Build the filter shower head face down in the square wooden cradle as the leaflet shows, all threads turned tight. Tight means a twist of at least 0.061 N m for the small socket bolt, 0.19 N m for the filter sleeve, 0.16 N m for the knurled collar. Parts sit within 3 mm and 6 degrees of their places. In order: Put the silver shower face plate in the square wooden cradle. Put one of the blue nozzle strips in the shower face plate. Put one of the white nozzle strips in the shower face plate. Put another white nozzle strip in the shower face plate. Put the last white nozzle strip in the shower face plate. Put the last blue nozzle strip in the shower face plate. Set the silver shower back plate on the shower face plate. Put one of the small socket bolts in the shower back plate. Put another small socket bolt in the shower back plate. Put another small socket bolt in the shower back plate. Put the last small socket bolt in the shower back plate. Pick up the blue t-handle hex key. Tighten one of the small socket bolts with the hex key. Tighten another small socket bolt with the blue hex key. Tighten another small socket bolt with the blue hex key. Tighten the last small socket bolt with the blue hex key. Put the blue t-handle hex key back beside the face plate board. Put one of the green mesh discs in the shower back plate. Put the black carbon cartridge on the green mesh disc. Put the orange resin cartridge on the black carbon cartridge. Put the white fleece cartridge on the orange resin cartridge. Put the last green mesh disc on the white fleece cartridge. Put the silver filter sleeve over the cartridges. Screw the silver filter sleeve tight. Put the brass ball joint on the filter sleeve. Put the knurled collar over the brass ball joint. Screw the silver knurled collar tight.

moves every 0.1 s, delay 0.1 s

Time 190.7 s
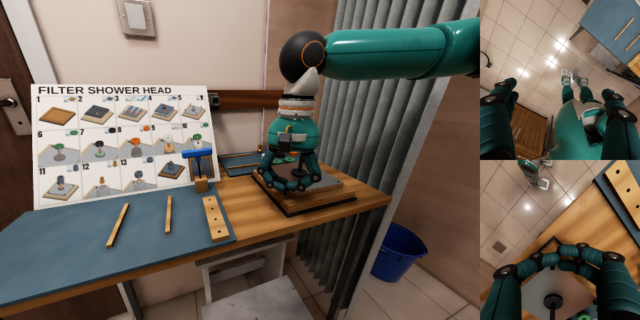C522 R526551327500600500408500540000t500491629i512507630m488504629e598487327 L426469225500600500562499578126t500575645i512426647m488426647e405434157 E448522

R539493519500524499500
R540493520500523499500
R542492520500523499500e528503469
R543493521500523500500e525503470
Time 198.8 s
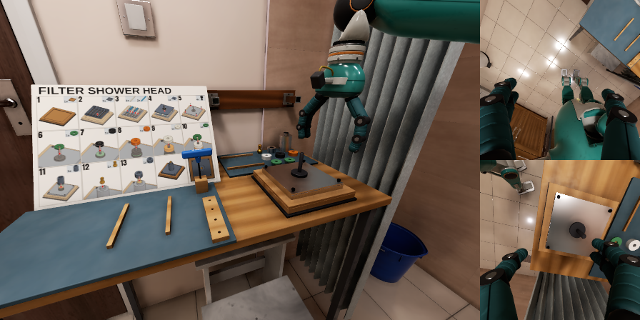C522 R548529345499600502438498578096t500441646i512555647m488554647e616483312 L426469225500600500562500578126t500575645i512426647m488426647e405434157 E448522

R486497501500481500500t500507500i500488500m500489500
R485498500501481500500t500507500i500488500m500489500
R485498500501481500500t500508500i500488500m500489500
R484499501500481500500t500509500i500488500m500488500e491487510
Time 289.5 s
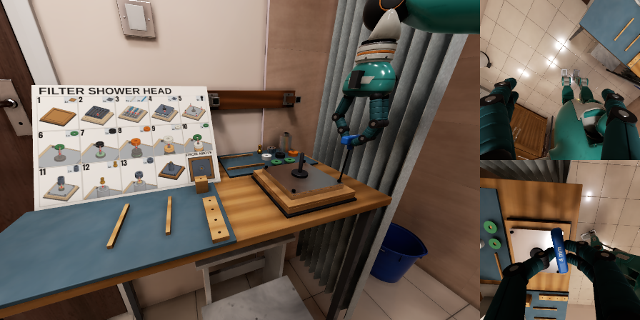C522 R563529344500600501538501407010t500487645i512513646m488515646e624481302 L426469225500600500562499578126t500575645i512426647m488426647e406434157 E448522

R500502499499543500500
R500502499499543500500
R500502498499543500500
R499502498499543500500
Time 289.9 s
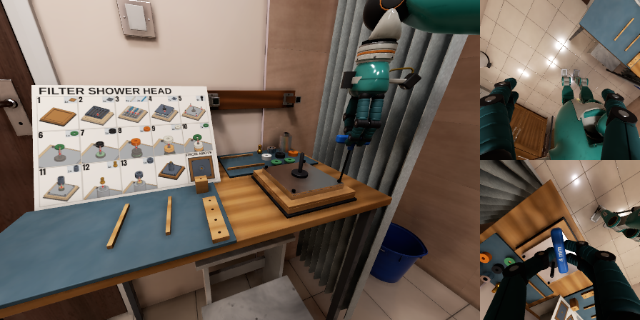C522 R563529343500600500476500403010t500487645i512513646m488515646e624482302 L426469225500600500562499578126t500575645i512426647m488426647e406434157 E448522

R499502499499540500500
R500502500500525500500e501497499
R500502500500510500500
hold
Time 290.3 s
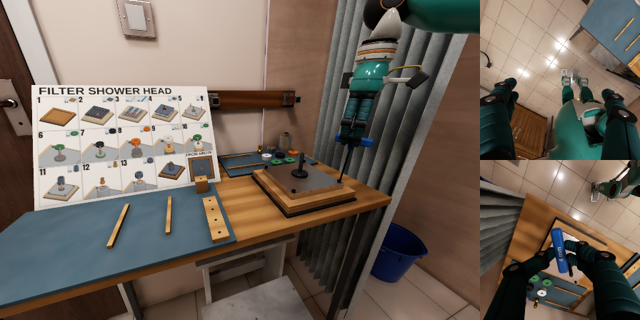C522 R563529343500600501436501423010t500487645i512513646m488515646e624482301 L426469225500600500562499578126t500575645i512426647m488426647e406434157 E448522

hold
R500500500
R500498500
R500498501
hold
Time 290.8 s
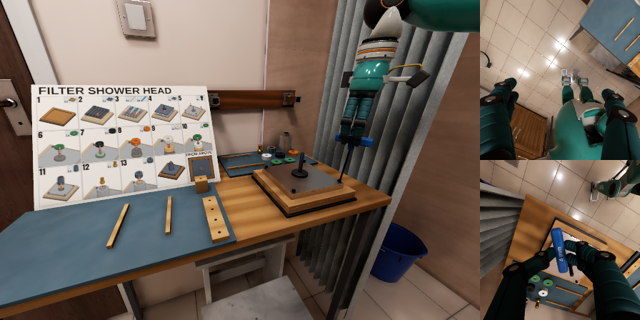C522 R563528343500600501435500424010t500487645i512513646m488515646e624481301 L426469225500600500562500578126t500575645i512426647m488426647e406434157 E448522

hold
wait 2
R499500501
hold
R500500500
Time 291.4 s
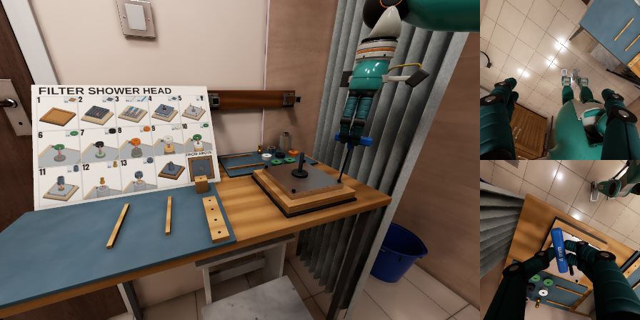C522 R562528343500600501435500424010t500487645i512513646m488515646e624481302 L426469225500600500562499578126t500575645i512426647m488426647e406434157 E448522

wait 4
R500500499
hold
hold
hold
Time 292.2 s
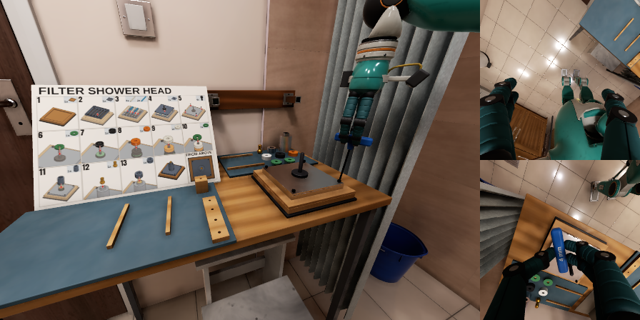C522 R563528343500600501435500424010t500487645i512513646m488515646e624481302 L426469225500600500562500578126t500575645i512426647m488426647e406434157 E448522

R500501500
R500501501
R500502501
R499504500
hold
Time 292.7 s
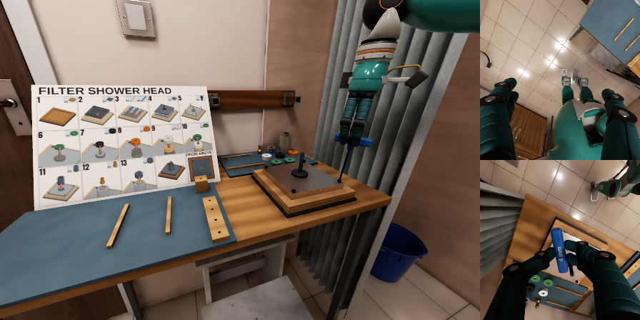C522 R563529343500600501435500424010t500487645i512513646m488515646e624481302 L426469225500600500562499578126t500575645i512426647m488426647e406434157 E448522

hold
hold
R500503500499516500500
R500503500499532500500
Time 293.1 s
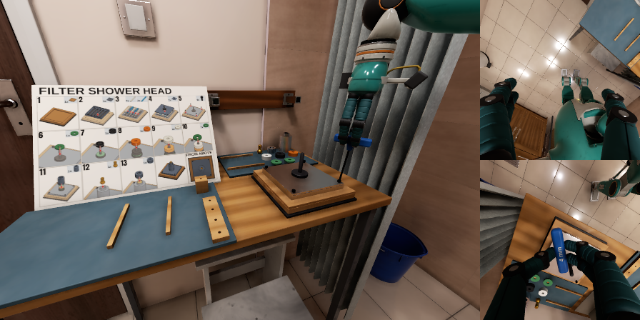C522 R562529343500600501433501425010t500487645i512513646m488515646e624481302 L426469225500600500562499578126t500575645i512426647m488426647e406434157 E448522

R500503500499539500500
R500503500499539500500
R500503500499539500500
R499503500499539500500
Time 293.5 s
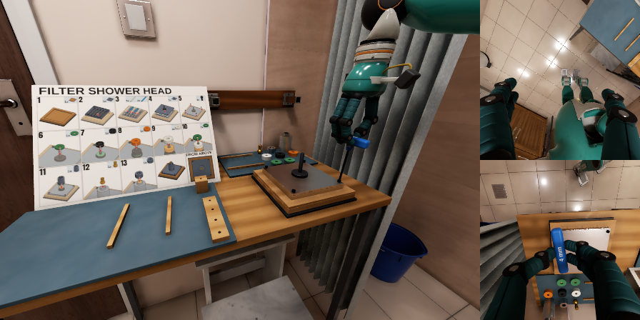C522 R562529343500600500404500472010t500487645i512513646m488515646e624482302 L426469225500600500562499578126t500575645i512426647m488426647e406434157 E448522

R499503500499539500500
R500503500499537500500
R500503500499524500500
hold
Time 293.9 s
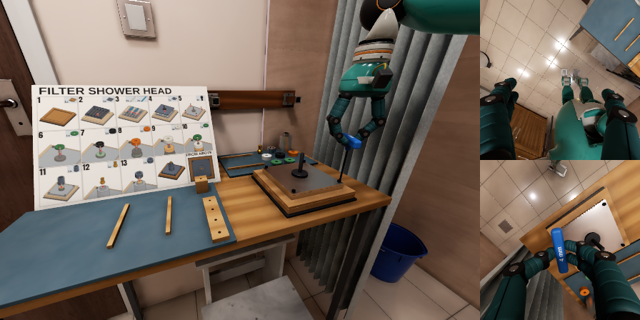C522 R562529343501600500403500525010t500487645i512513646m488515646e624482303 L426469225500600500562499578126t500575645i512426647m488426647e406434157 E448522

R500503500500502500500
hold
R501503499
R501502499t500519491m500480491
R501499500
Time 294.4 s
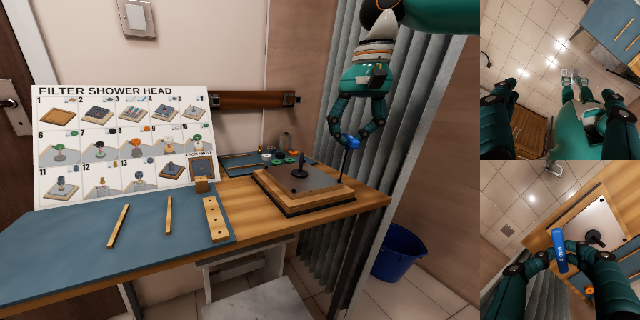C522 R562529343500600501404500528010t500487645i512513646m488515646e624482303 L426469225500600500562499578126t500575645i512426647m488426647e406434157 E448522

R501497500500496500500
R501497500500477500500
R501498499501456500500e500497499
R501499500501446500500
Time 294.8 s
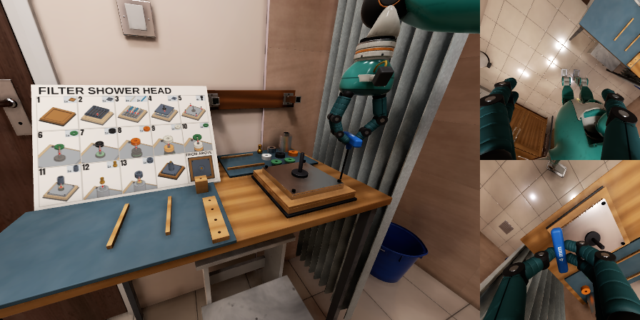C522 R562528343501600500401501514010t500487645i512513646m488515646e624482302 L426469225500600500562500578126t500575645i512426647m488426647e406434157 E448522

R501500500501444500500
R501499501501443500500
R501500501501443500500
R500500501501443500500e500499500
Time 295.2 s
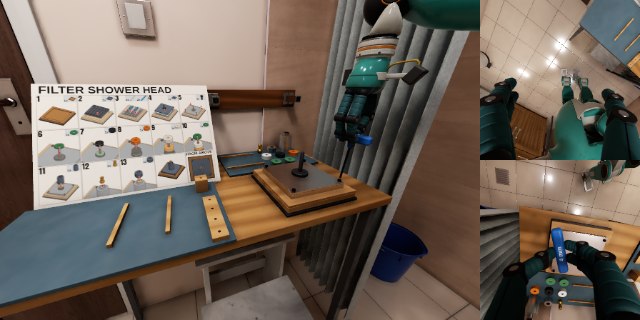C522 R562527343500600500422500438010t500487645i512513646m488515646e624482302 L426469225500600501562499578126t500575645i512426647m488426647e405433157 E448522

R500500501501444500500
R500499501501444500500
R500499501501447500500
R500500501501467500500e501497500
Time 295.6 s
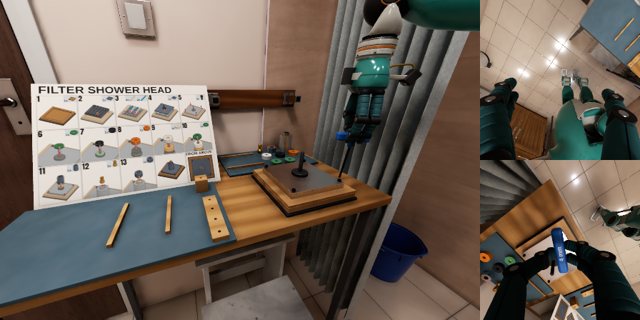C522 R563527344500600500494500400010t500487645i512513646m488515646e624482302 L426469225500600500562499578126t500575645i512426647m488426647e405433157 E448522

R501500500501488500500
hold
R500501500
hold
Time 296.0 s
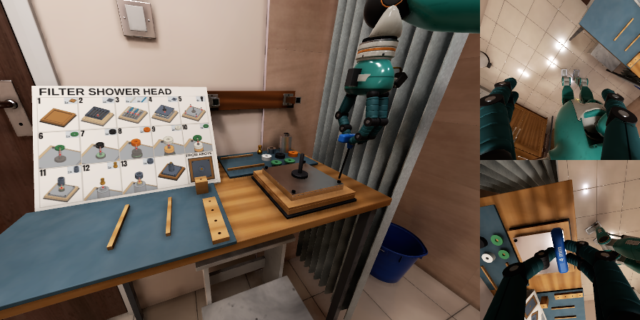C522 R563528344499600501523501403010t500487645i512513646m488515646e624482302 L426470225500600500562500578126t500575645i512426647m488426647e406434157 E448522

R501502499
R503504498
hold
hold
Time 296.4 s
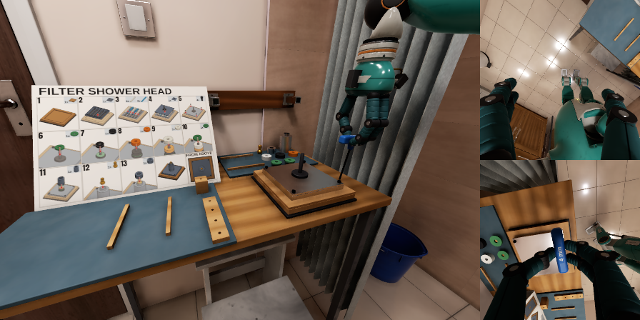C522 R563529343499600501523501403010t500487645i512513646m488515646e625482301 L426470225500600500562500578126t500575645i512426647m488426647e406434157 E448522

hold
R500501500
R500502500
R500502500
R500504500
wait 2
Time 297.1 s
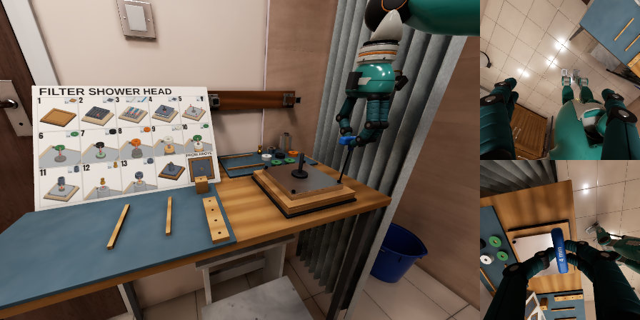C522 R563529343499600501523501403010t500487645i512513646m488515646e625483301 L426470225500600500562499578126t500575645i512426647m488426647e406434157 E448522

hold
R500500500
R500497500
R499497500
hold
R499500499
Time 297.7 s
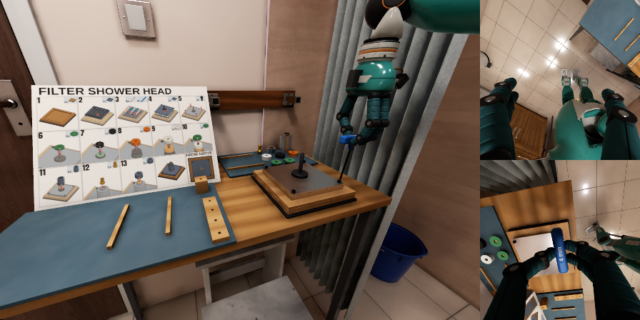C522 R563528343499600501523501403010t500487645i512513646m488515646e625482301 L426470225500600500562500578126t500575645i512426647m488426647e406434157 E448522

R499502500
R500502500
hold
hold
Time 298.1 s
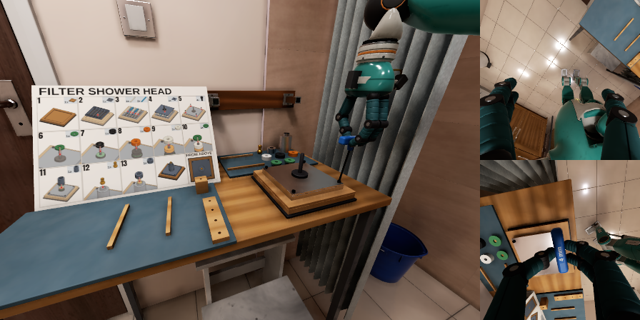C522 R563529343499600501523501403010t500487645i512513646m488515646e625483301 L426470225500600500562500578126t500575645i512426647m488426647e406434157 E448522

R500500500
hold
R500501500
R500502500
R500502500
hold
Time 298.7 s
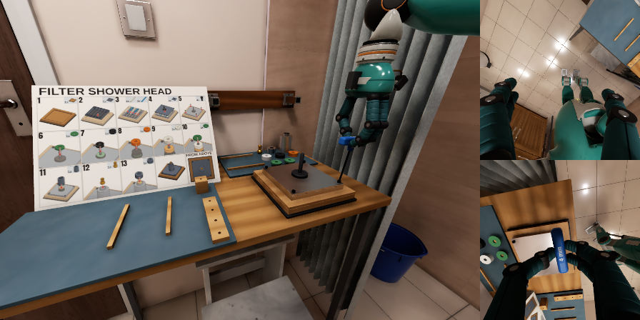C522 R563529343499600501523501403010t500487645i512513646m488515646e625483301 L426470225500600500562500578126t500575645i512426647m488426647e406434157 E448522

R500502500
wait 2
R500501500499515500500
R500502499499531500500
R499502499499539500500
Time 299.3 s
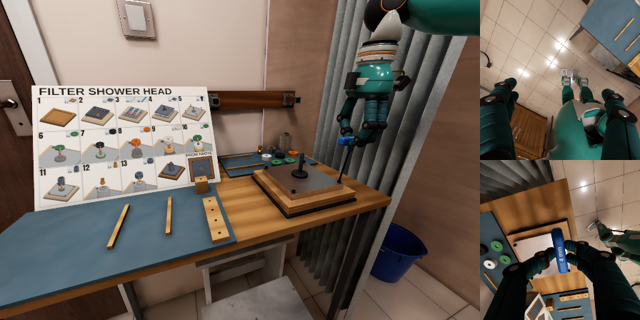C522 R563530343499600500509500400010t500487645i512513646m488515646e625483301 L426470225500600500562499578126t500575645i512426647m488426647e406434157 E448522

R499502499499540500500
R500502499499539499500
R500501499499539500500
R499500499499539500500
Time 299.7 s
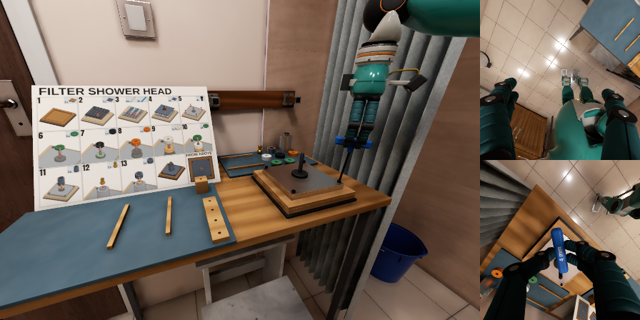C522 R563530343500600501453501412010t500487645i512513646m488515646e624483301 L426470225500600500562500578126t500575645i512426647m488426647e406434157 E448522

R499500499499536500500
R499500500500522500500
R500500500500508500500
hold
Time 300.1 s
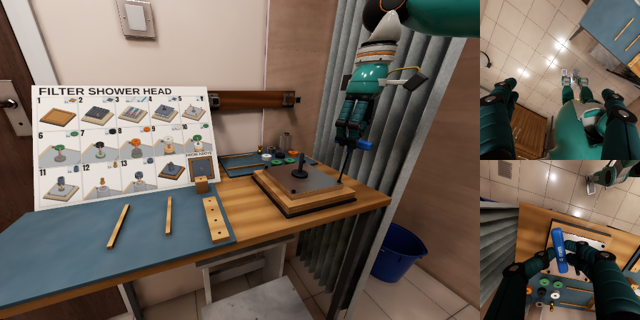C522 R562530342500600501421501439010t500487645i512513646m488515646e624484301 L426470225500600500562500578126t500575645i512426647m488426647e406434157 E448522

hold
R499500500500522500500
R498500500499545500500e499496502
R498500500499554500500
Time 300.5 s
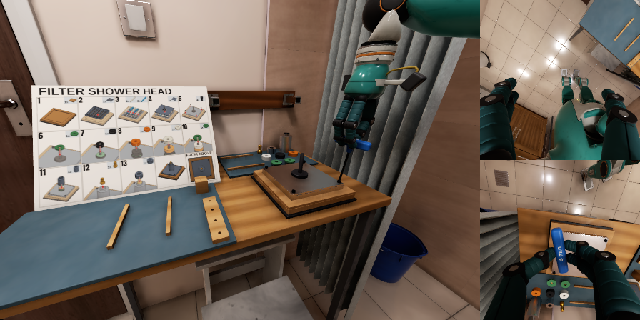C522 R562530342500600501409501458010t500487645i512513646m488515646e624484302 L426470225500600500562500578126t500575645i512426647m488426647e406434157 E448522

R499500500499554500500
R499500500499554500500
R499500501499554500500
R499500501499554500500
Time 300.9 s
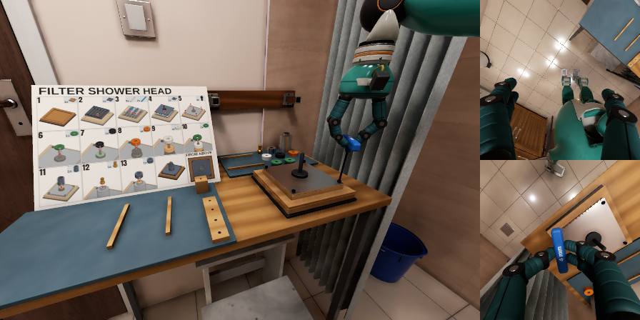C522 R561530342501600500407501535010t500487645i512513646m488515646e624483302 L426469225500600500562500578126t500575645i512426647m488426647e406434157 E448522

R499500501499554500500
R499500502499554500500e499497502
R499500502499554500500
R500500502499554500500
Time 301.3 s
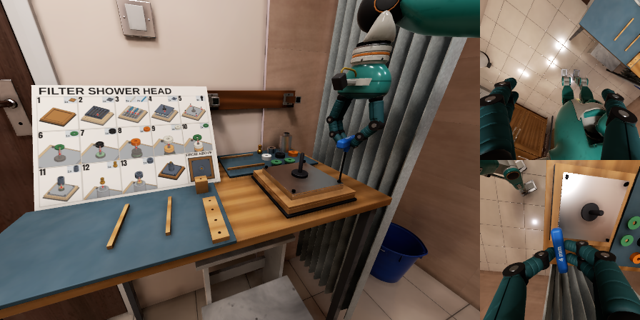C522 R561530343501600500460501592010t500487645i512513646m488515646e623482303 L426469225500600500562500578126t500575645i512426647m488426647e406434157 E448522

R500500501499554500500
R501500501499555500500
R501500501499555500500
R501500501499554501500
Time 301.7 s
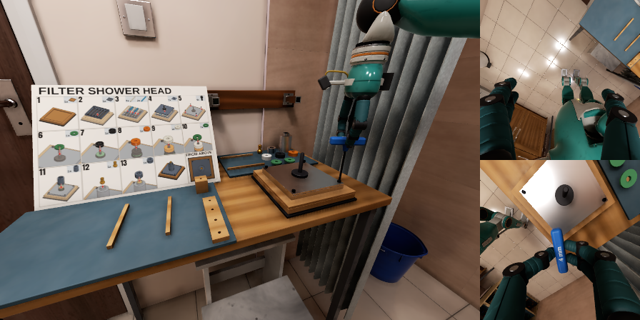C522 R561530344501600499539500592010t500487645i512513646m488515646e623483304 L426469225500600500562500578126t500575645i512426647m488426647e406434157 E448522

R501500501499554501500e501499498
R502500501499554500500
R502500500499554500500
R502500500499554500500
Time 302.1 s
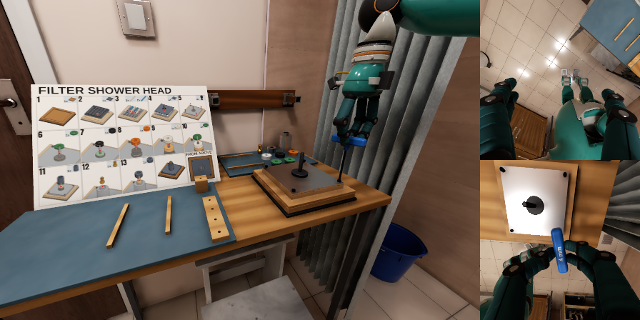C522 R562529344500600499593501537010t500487645i512513646m488515646e623482303 L426469225500600500562499578126t500575645i512426647m488426647e405434157 E448522

R501500499499548500500
R500500500500518500500
R499500500500487500500
R499497500500482500500
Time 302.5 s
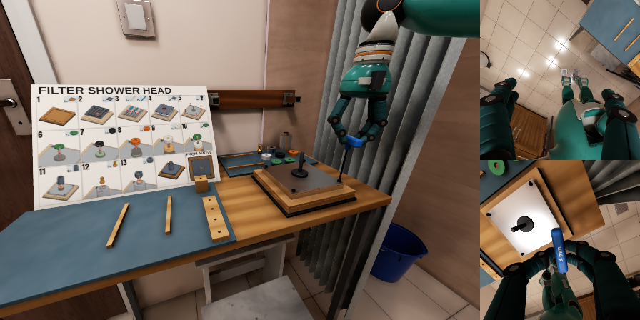C522 R562529344499600500600501493010t500487645i512513646m488515646e624483302 L426469225500600500562499578126t500575645i512426647m488426647e405434157 E448522

R500494500500488500500
R499495500501475500500
R499498500501454500500
R498500500501443500500e499496502
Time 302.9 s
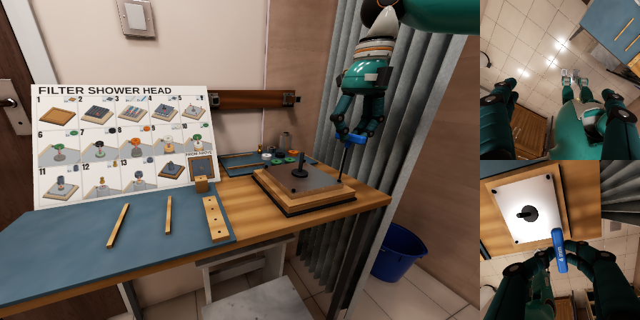C522 R562528344500600499596501528010t500487645i512513646m488515646e623483303 L426469225500600500562499578126t500575645i512426647m488426647e405434157 E448522

R498500500501442500500
R499500499501442500500
R499499499501441500500
R499500499501441500500
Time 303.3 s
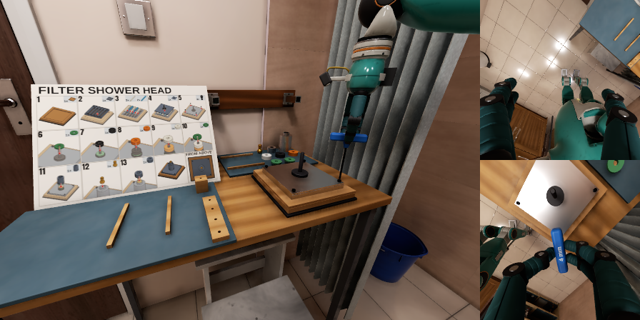C522 R561528344500600499541501591010t500487645i512513646m488515646e623482304 L426469225500600500562500578126t500575645i512426647m488426647e405434157 E448522

R499500498501441500500
R500500498501441500500e501497499
R500500498501441500500
R500500498501441500500
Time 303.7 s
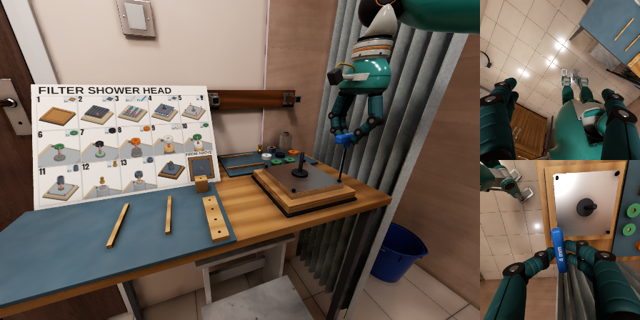C522 R561528343501600500456501590010t500487645i512513646m488515646e623482304 L426469225500600500562499578126t500575645i512426647m488426647e406434157 E448522

R501500498501441500500
R501499499501442500500
R502499499501441500500
R502499499501441500500e501498498
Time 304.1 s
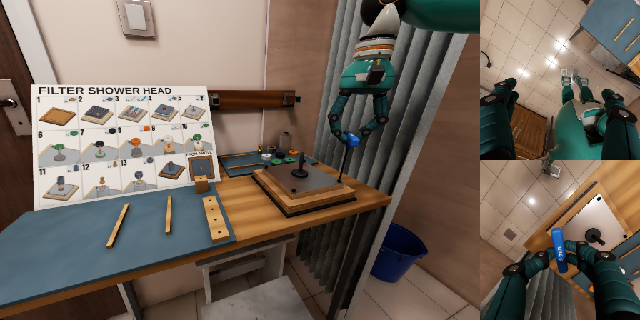C522 R561528342501600500403501524010t500487645i512513646m488515646e623483303 L426469225500600500562500578126t500575645i512426647m488426647e405434157 E448522

R502500499501441500500
R501500500501441500500
R502500501501441500500
R502500501501441499500
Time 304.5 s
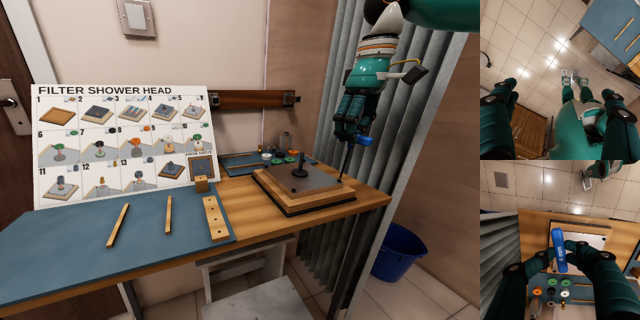C522 R562527342500600501419500441010t500487645i512513646m488515646e624483302 L426469225500600500562499578126t500575645i512426647m488426647e405434157 E448522

R502500501501441500500
R501499501501441500500e501498499
R501499502501441500500
R500500502501441500500
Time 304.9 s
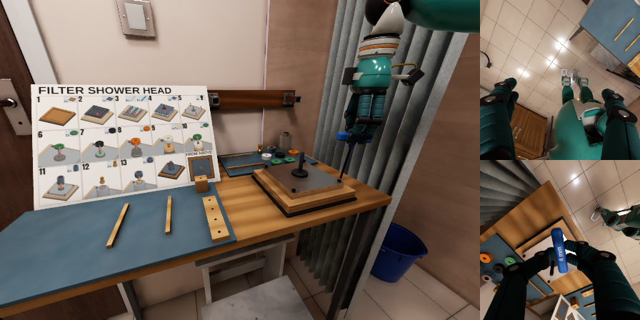C522 R563527343500600500493500400010t500487645i512513646m488515646e624483301 L426469225500600500562499578126t500575645i512426647m488426647e405434157 E448522

R500500502501445500500
R500501501501466500500
R500502500501487500500
hold
